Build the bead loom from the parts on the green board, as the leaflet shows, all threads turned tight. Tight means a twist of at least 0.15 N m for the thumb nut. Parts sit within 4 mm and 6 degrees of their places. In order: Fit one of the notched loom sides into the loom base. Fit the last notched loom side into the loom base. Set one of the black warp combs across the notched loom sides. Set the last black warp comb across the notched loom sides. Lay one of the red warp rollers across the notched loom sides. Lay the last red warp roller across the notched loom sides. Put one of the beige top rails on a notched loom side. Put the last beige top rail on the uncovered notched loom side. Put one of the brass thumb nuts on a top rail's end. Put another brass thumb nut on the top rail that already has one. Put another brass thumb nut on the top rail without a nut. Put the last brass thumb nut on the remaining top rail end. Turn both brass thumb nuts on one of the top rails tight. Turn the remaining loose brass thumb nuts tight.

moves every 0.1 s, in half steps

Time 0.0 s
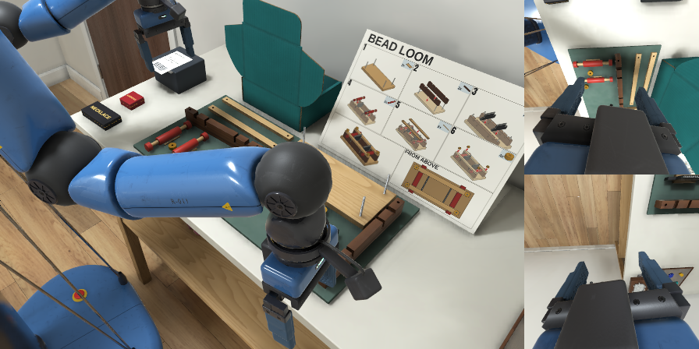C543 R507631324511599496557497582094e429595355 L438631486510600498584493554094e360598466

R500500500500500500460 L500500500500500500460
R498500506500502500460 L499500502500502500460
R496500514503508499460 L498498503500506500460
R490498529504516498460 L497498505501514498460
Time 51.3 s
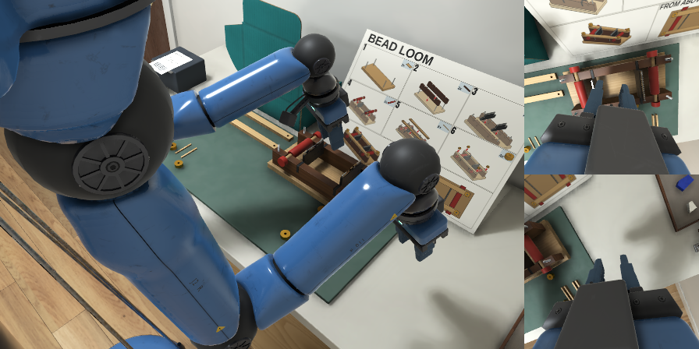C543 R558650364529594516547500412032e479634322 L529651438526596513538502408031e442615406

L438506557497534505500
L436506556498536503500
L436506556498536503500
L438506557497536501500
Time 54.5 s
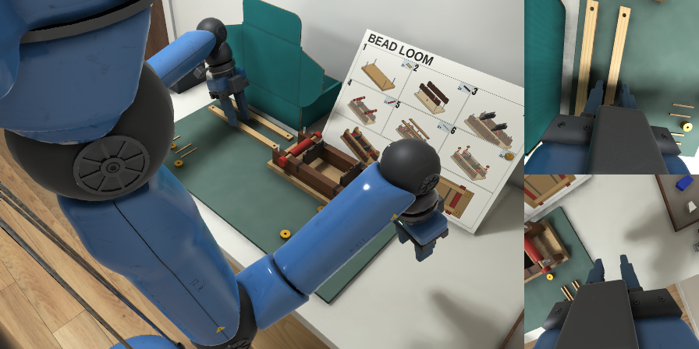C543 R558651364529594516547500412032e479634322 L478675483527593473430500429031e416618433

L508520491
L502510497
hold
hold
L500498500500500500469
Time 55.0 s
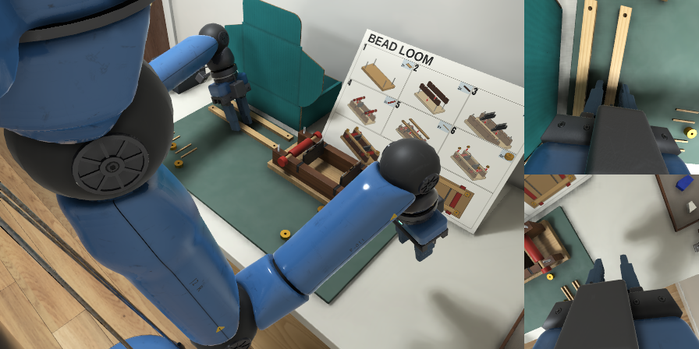C543 R558650364529594516547500412032e479634322 L479677483527593473430500429031e417618433

hold
hold
hold
hold
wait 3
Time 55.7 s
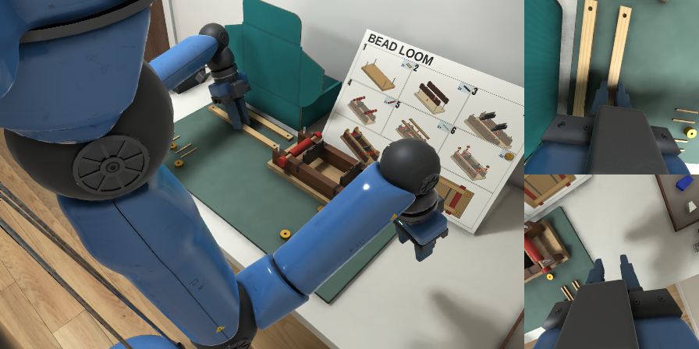C543 R558650364529594516547500412032e479634322 L479677483527593473430500429017e417618433

L500486500
L500468500
L503442495504500498500
L508422488
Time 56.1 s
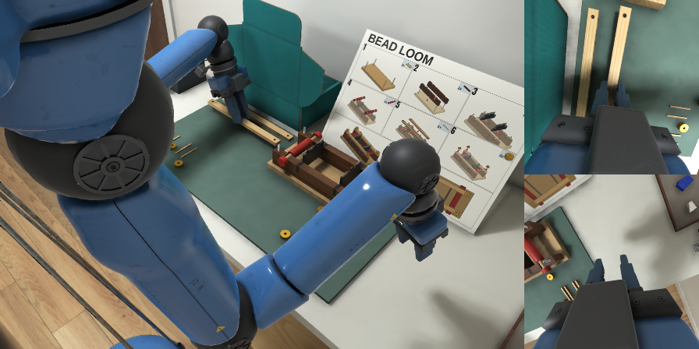C543 R558651364529594516547500412032e479634322 L479670482527593475430501429017e417619432

L523414470502500497500
L539420449
L551446431
L560468418
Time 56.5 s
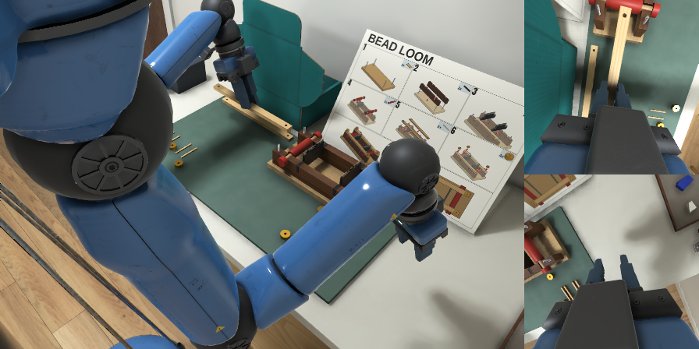C543 R558650364529594516547500412032e479634322 L487654472529593476430503429017e419620428

L565480411
L565486411499500502500
L564488413
L564488413497500501500
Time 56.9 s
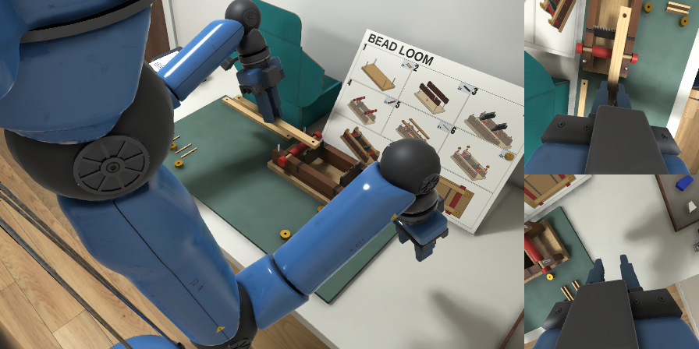C543 R558650364529594516547500412032e479634322 L501650453528593476430502429017e425621420

L565486411
L564488413497500501500
L562488414
L560492418
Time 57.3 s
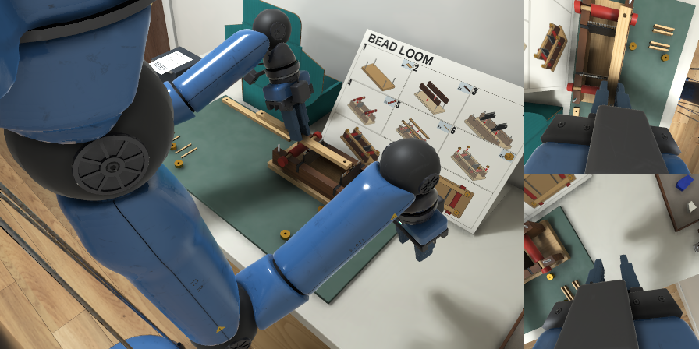C543 R558650364529594516547500412032e479634322 L513648436527593475430501429017e432619413

L547510433499500502500
L533530455
L516536477
L504530491
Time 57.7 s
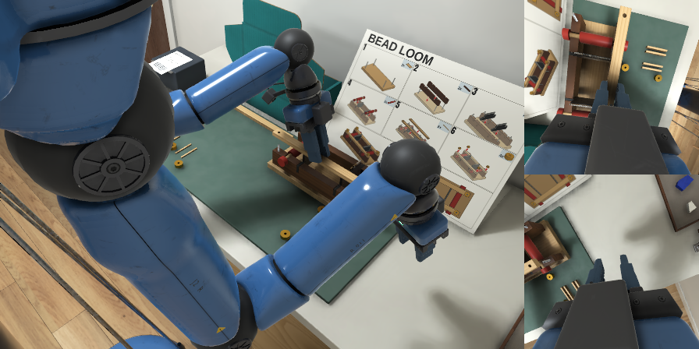C543 R558651364529594516547500412032e479634322 L523653422526593474430500429017e436618409

L498516499
hold
L500500500
hold
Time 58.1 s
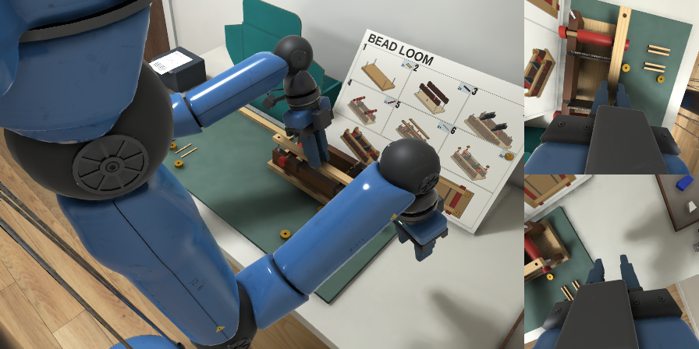C543 R558650364529594516547500412032e479634322 L523655422526593474430500429017e435619409

hold
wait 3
L499498502
hold
L500498500
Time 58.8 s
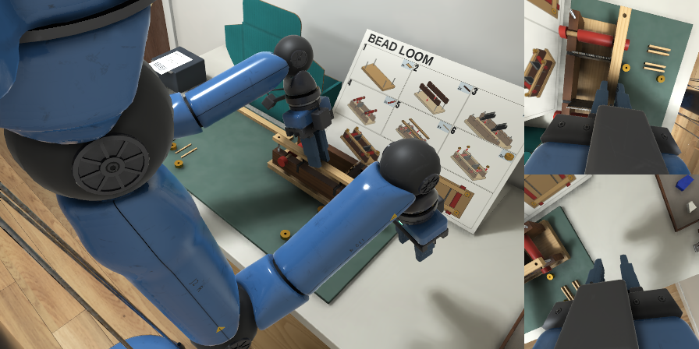C543 R558650364529594516547500412032e479634322 L523655422526593474430500429017e435619409

hold
hold
L498500499498500499500
L498502499
L500508500
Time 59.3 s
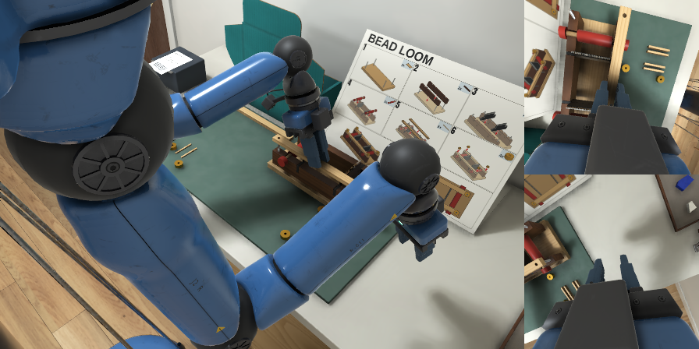C543 R558650364529594516547500412032e479634322 L523655422527593473430500429017e435619409

L500512500
L500512500
L500512500
L500512500
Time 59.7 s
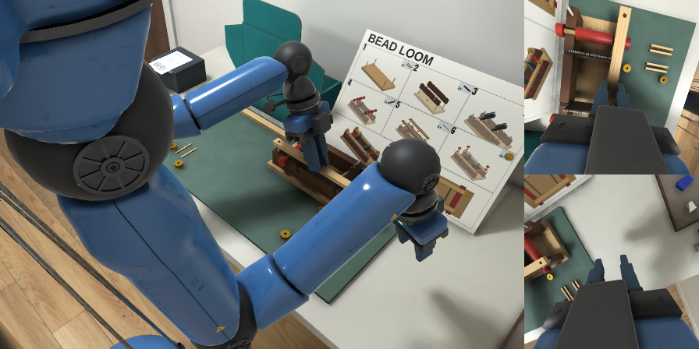C543 R558650364529594516547500412032e479634322 L523658422527593473430500429017e434619409

L497512501
hold
hold
hold
L501504498
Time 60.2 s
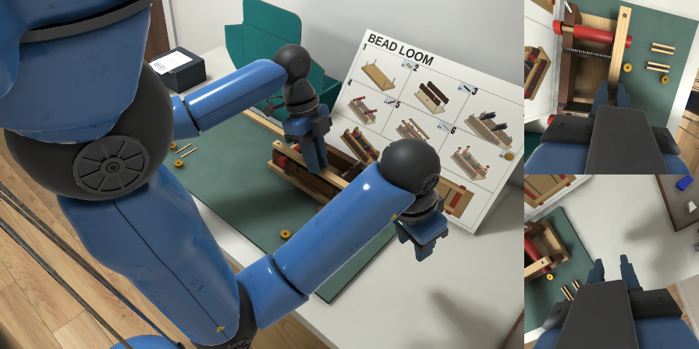C543 R558650364529594516547500412032e479634322 L523660422527593473430500429017e434619408

L501510498
L500512500
L497512501500500500510
hold
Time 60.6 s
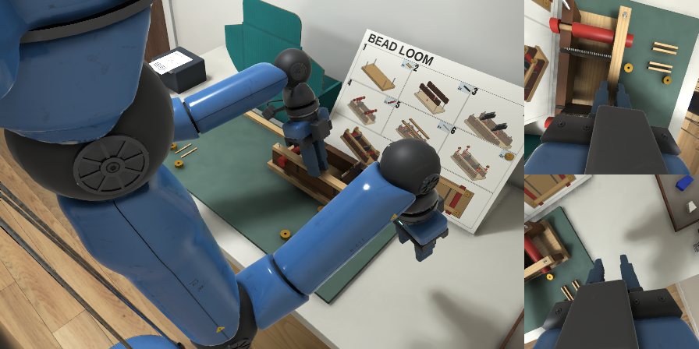C543 R558651364529594516547500412032e479634322 L523662422527593473430500429017e434620408

L500500500
hold
L500498500
L496490502
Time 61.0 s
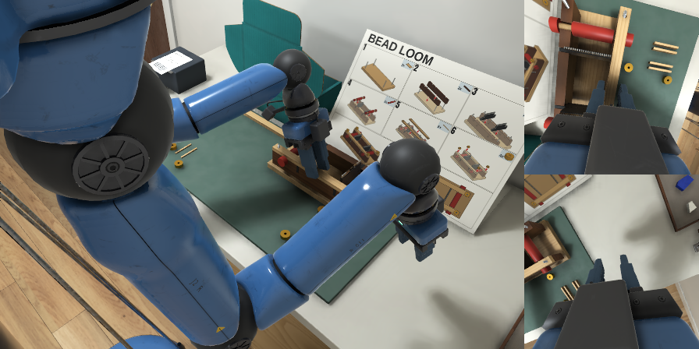C543 R558650364529594516547500412032e479634322 L523662422527593473430500429027e434620408

L492476509500500500539
L482462524
L470452540
L457466560498502499500
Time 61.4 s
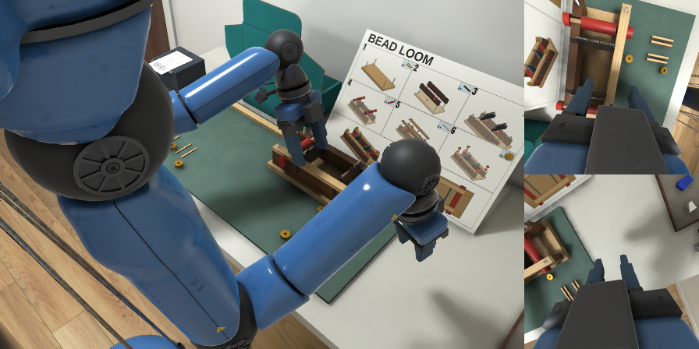C543 R558651364529594516547500412032e479634322 L519655427527593473430500429066e433620410

L449486576
L446502584
L446508587
L446512587500500500500
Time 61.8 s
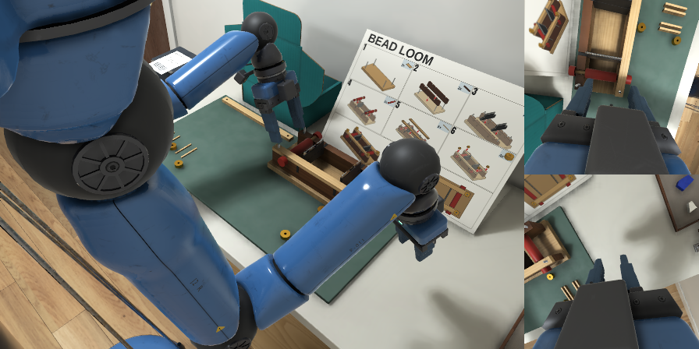C543 R558650364529594516547500412032e479634322 L507654445527592472429500429066e428620418

L448512588
L446512587498500499500
L446512587
L446512587
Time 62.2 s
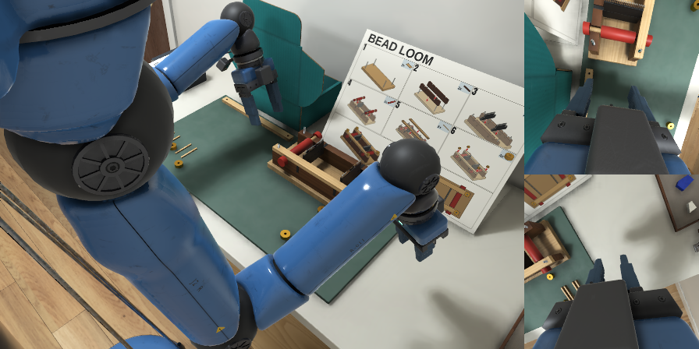C543 R558650364529594516547500412032e479634322 L494657467528592471429499429066e423619426

L446510587
L448512585
L448510585501500498500
L448510585
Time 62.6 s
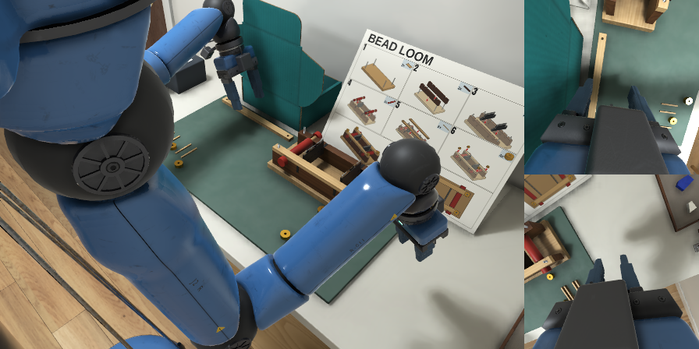C543 R558651364529594516547500412032e479634322 L482660486529591471429500429066e420614437

L451512580
L463516562
L476522539500498500500
L490524518
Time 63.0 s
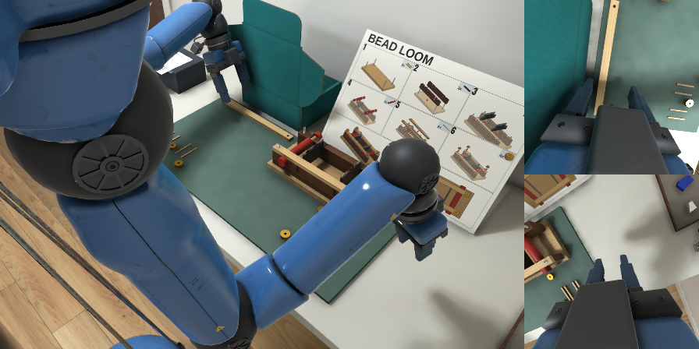C543 R558650364529594516547500412032e479634322 L475664498529591471430500429066e418608446

L501524503
L504514498
hold
hold
hold
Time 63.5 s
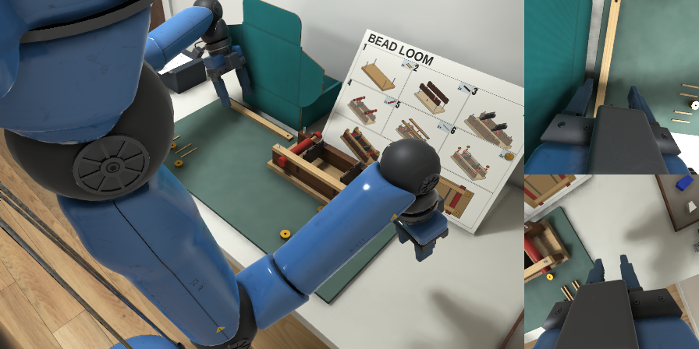C543 R558650364529594516547500412032e479634322 L476667498529591471430500429066e419607446

hold
L506502494
L513508487
L523516477
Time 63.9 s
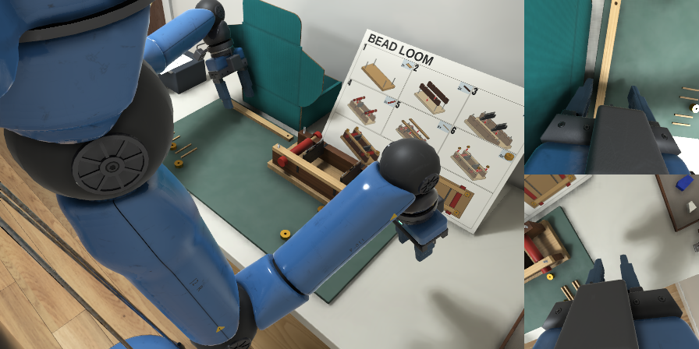C543 R558650364529594516547500412032e479634322 L478668496529591471430500429066e419608445

L528524469
L530532467
L526536472
L519528482
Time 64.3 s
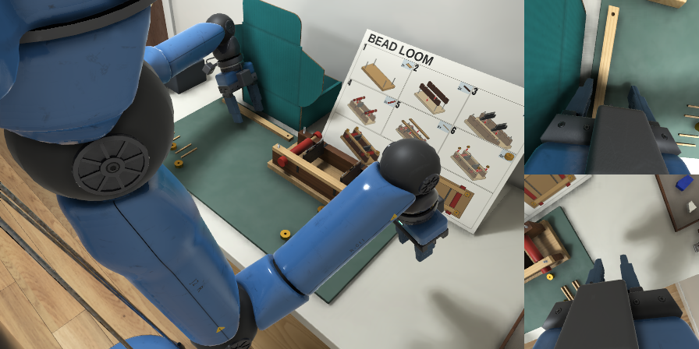C543 R558650364529594516547500412032e479634322 L484675490529591471430500429066e422609442

L511518491
L505508496
hold
hold
L498500499500500500460
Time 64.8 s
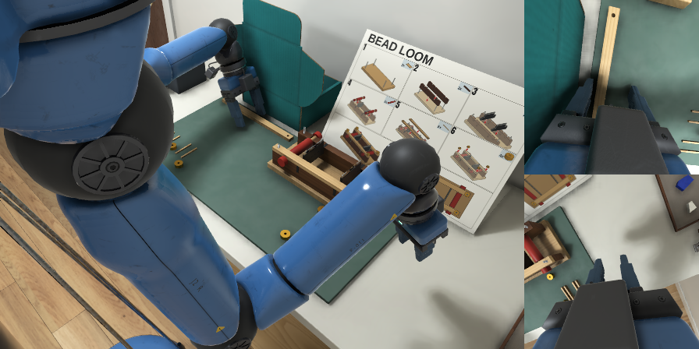C543 R558650364529594516547500412032e479634322 L485677489529591471430500429066e422609441

L498500499500500500460
L500500500500500500460
L499498502500500500460
L500500500500502500460
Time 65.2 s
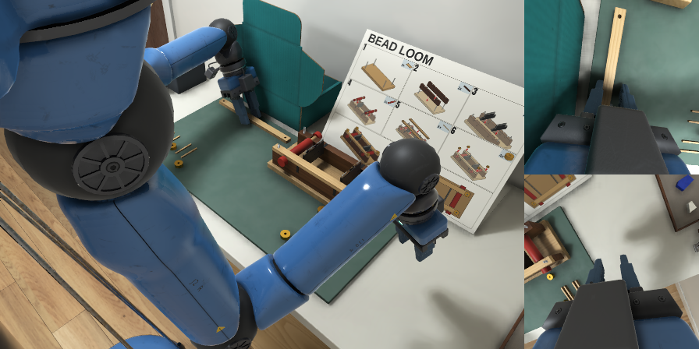C543 R558651364529594516547500412032e479634322 L485677489529591471430500429026e422609441

L500500500500500500469
L498500499500500500500
hold
hold
hold
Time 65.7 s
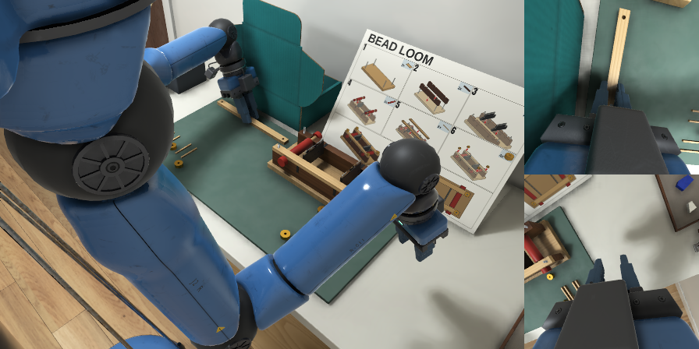C543 R558650364529594516547500412032e479634322 L484677489529591471429500429017e422609441

R492502509 L500486500501500498500
R479504520500498500500 L502468501503500495500
R463510538498494499500 L502440501507500493500
R446514555500494500500 L502416501511500491500
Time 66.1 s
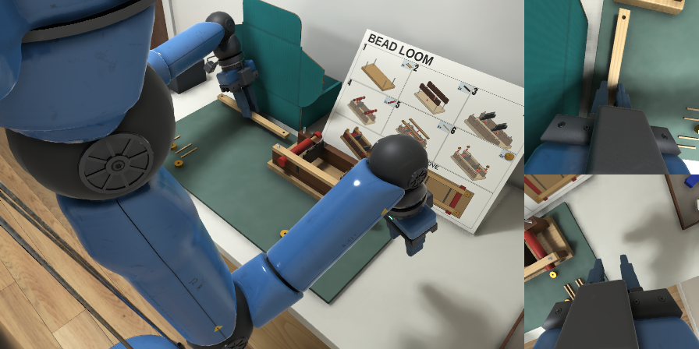C543 R554652369529594516549500413032e477634322 L485670489532591474430504429017e420612439

R434516566500492500500 L501398503513500487500
R429518573500492500500 L503390502512500486500
R427520576501492498500 L506388499512500486500
R427520576503492499500 L512392496513500487500
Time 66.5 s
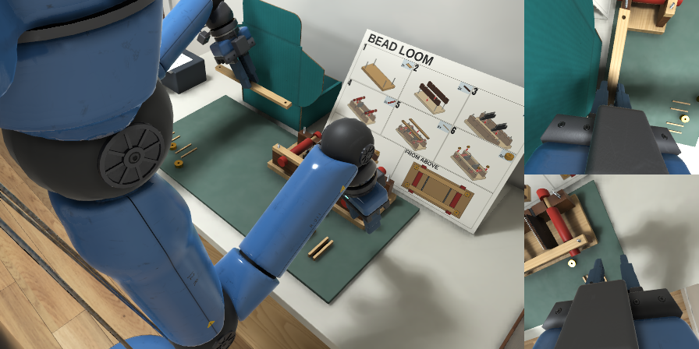C543 R539656385529594517554499416032e472635323 L485646490541590484431519430017e418616436

R428520575502490501500 L528410480511500491500
R429522573500490500500 L546432461
R442524565501492498500 L561468442498502499500
R460528553 L574500429495502504500
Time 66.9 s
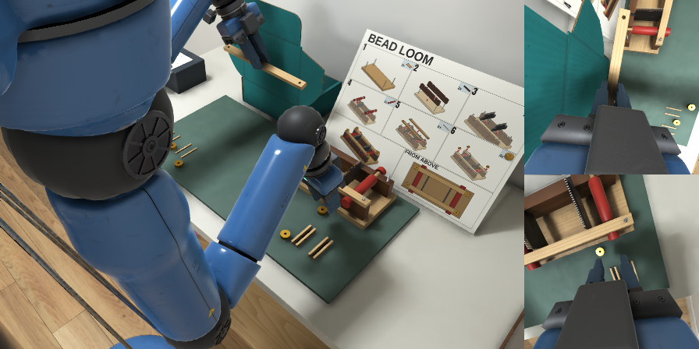C543 R524661401529594519559499419032e470635325 L494632482544589487432525431017e423615434

R482528531502498501500 L577518424491500506500
R497526515 L577524424490498508500
R501516506502498501500 L576526423490500508500
R502504501 L576524423492500509500
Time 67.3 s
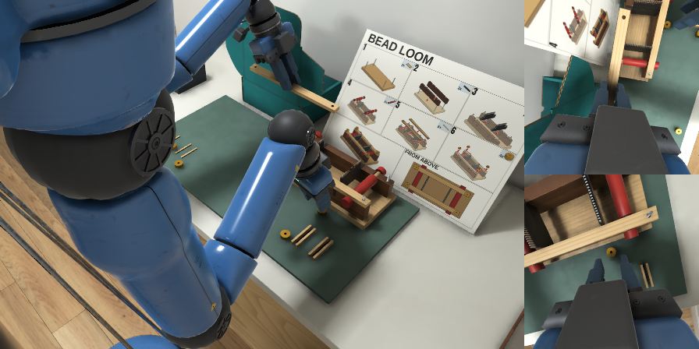C543 R521666405528594520560499420032e470635326 L509636467540590482431517430017e432613428

L576524423492500509500
L576526423490500508500
L576526423490500508500
L572526428492500509500
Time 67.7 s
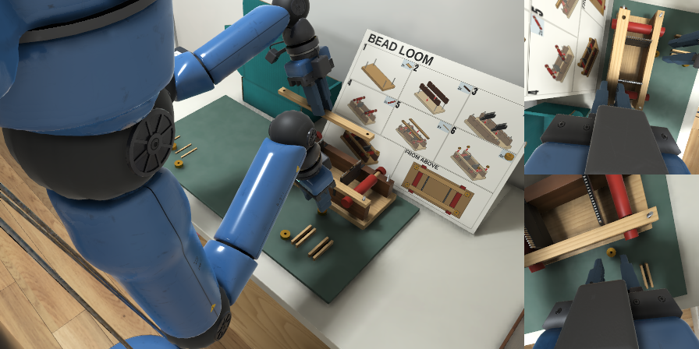C543 R522666405528594521560500420032e470635326 L528643448533591475430505429017e443607423

L559538441494500506500
L541550457495500504500
L522546478
L506534494
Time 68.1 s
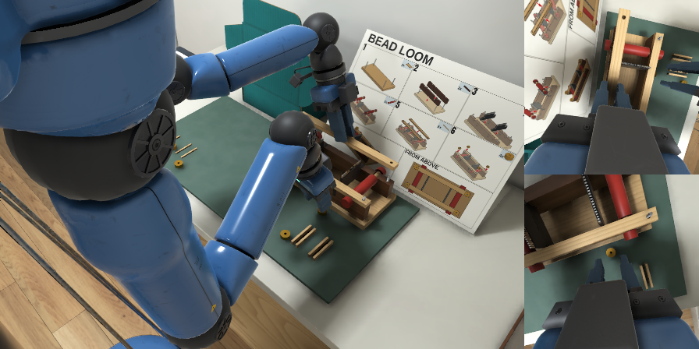C543 R522666405528594521560500420032e470635326 L538652438529591471429500429017e450601420

L499518502
hold
hold
L498500499
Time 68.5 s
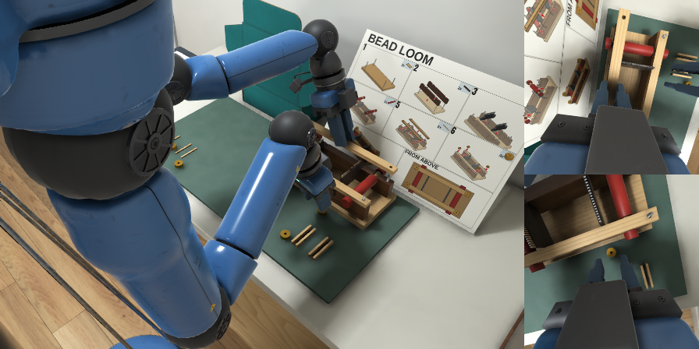C543 R522666405528594521560500420032e470635326 L538655438529591471429500429017e450602420

hold
hold
L500498500
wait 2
R502508501 L500502500500498500500
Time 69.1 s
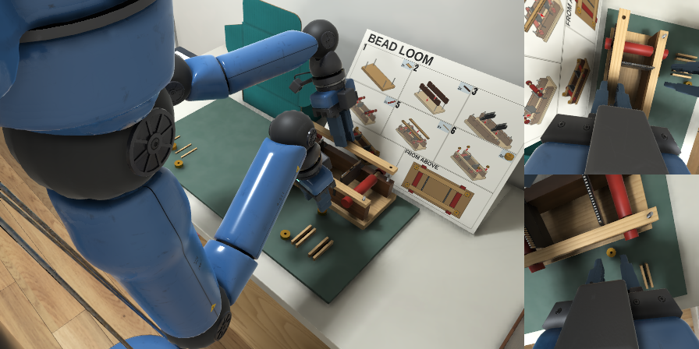C543 R522666405528594521560500420032e470635326 L538655438529591471430500429017e449602420

R505520503 L500504500
R510534507 L500508500
R512544511 L500512500
R510538509 L500512500
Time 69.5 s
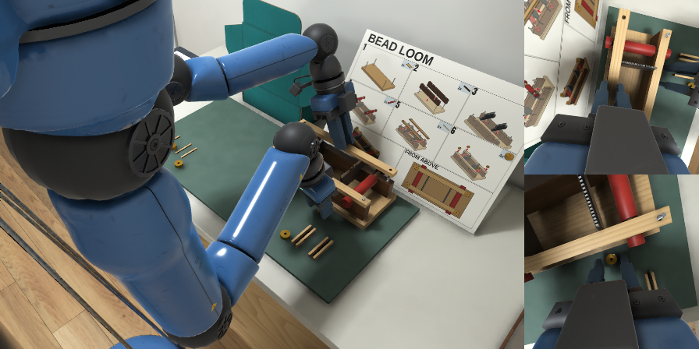C543 R524675407528594520560500420032e470635326 L539657438529591471430500429017e449602420

R508526506 L500512500
L500512500
L498510499
L500504500
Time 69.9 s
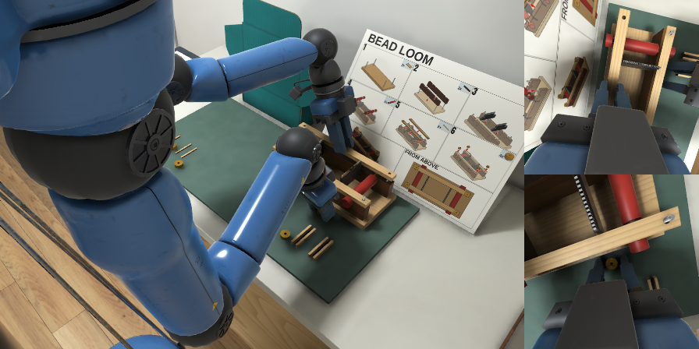C543 R525677408528594521560500420032e470635327 L539659438529591471430500429017e450602420

R498500499
hold
R500500500500500500468 L498500499
hold
hold
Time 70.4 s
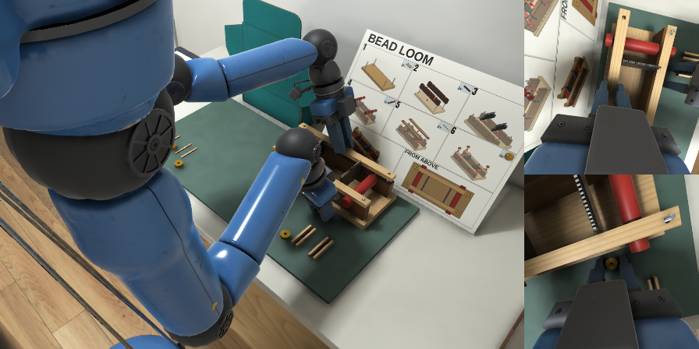C543 R525677408528594521560500420029e470635326 L539660438529591471430500429017e449602420

hold
hold
hold
L500504500
L500510500
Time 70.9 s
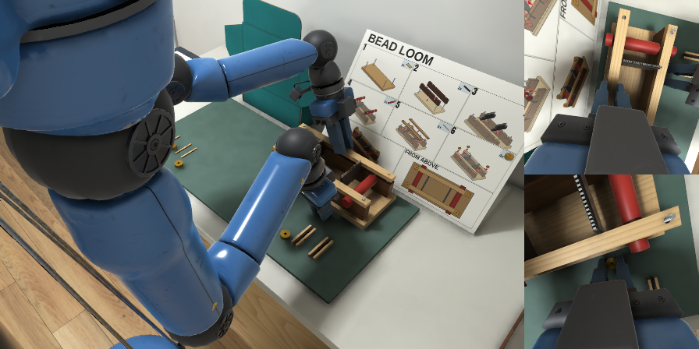C543 R525677408528594521560500420020e470635326 L539660438529591471430500429017e450602420

L500510500
L500510500500498500510
hold
hold
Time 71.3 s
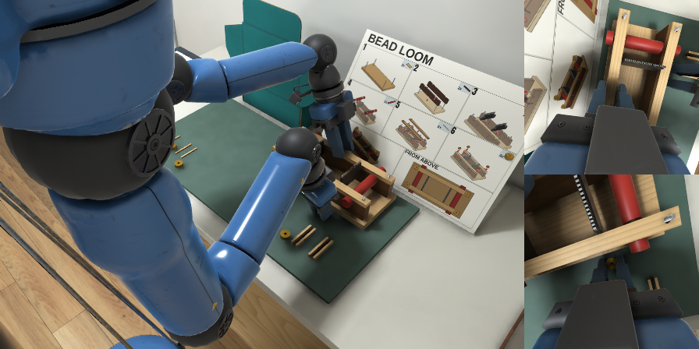C543 R525677408528594521560500420020e470635326 L539662438529591472430500428027e450601420

hold
R498496499 L498498499
R500486500 L496488502
R500470500 L490476508500500500505
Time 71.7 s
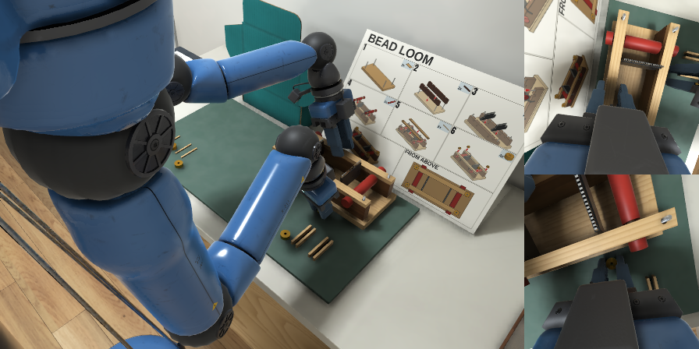C543 R525675408528594521560500420020e470635327 L538660439529591472430500428032e449602420

R500444500 L474460514499494502500
R503420499 L457450514499488504500
R517406504500498500500 L442462511501482506500
R534410511500494500500 L433484506502474508500
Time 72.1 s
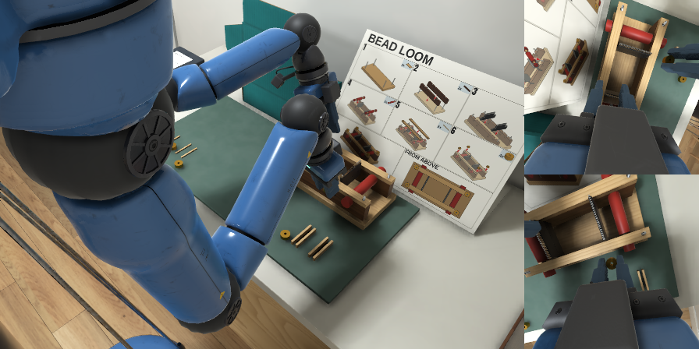C543 R527657408527594521561500421020e473634331 L528652442530592475439498421032e442609419

R561434520499490502500 L428502502502468508500
R586464526499488502500 L428508500502466508500
R599490528500486500500 L426510499501466510500
R602506528501486498500 L423510499502466508500
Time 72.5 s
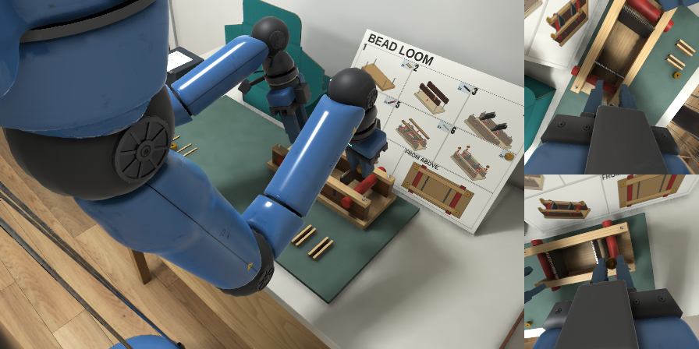C543 R543651413525594523568500426020e485629342 L514653442529594483458497409032e430620414

R590514524501488498500 L423510499502466508500
R570516521501490498500 L425508497500466507500
R542520513501492498500 L425508497501466506500
R517522507 L423508499502466504500
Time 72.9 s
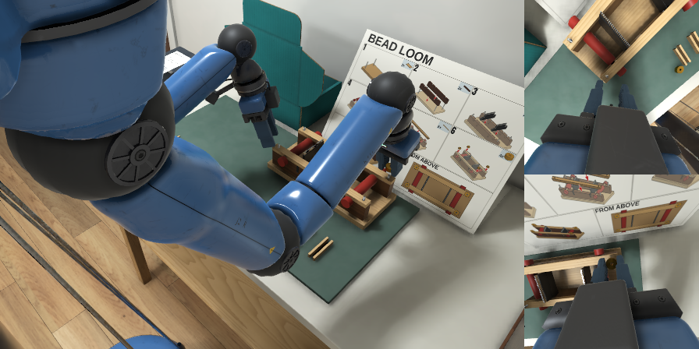C543 R559655418523594525573500432020e494624347 L495655441528596493487496401032e417628408

R503516502 L423508499502464504500
L423508499502464504500
L426508499503466502500
L426508499503466502500
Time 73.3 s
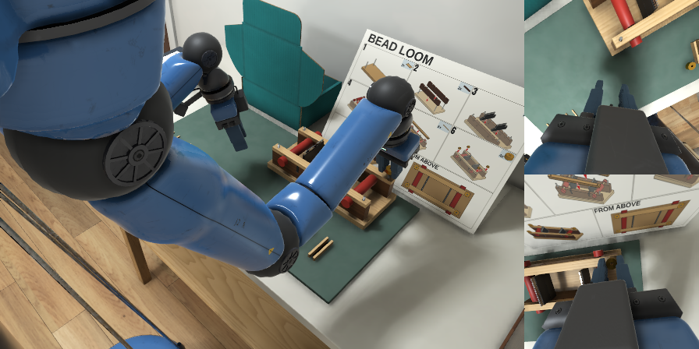C543 R560656418523594525573500432020e494624347 L480657441527596501510498401032e404633401

L425508500502466501500
L425508500503466499500
L425508500503464499500
L425508497503464499500
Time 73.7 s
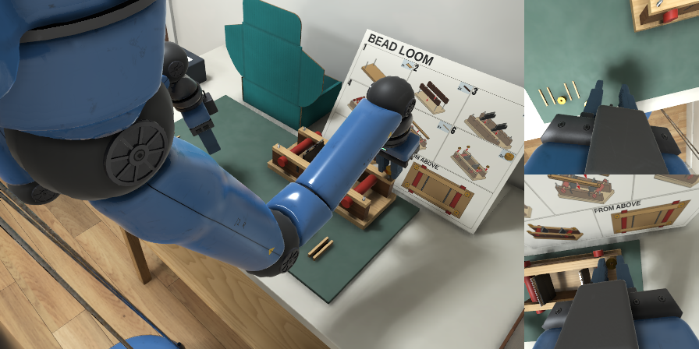C543 R560656418523594525573500432020e494624347 L462659441526596511540500408032e390636392

L425506497504466498500
L426506499503466495500
L428508500503466495500
L431508499502468497500
